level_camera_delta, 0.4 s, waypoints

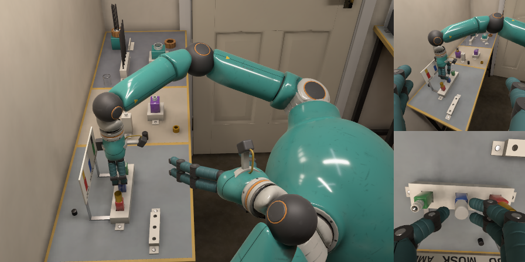R -211 849 792, 0 100 0, 14 0 -99, 27, tips 0 -22 145, 12 21 147, -12 22 147. L 28 563 559, -45 33 83, 89 17 42, 126, tips 0 75 145, 12 -74 147, -12 -74 147. Base. Camera 937, 0 66 75, 100 0 0

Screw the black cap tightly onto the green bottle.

R505462531500472500501t500500500i500499499m500500500 L500500500500500500500 B500500500
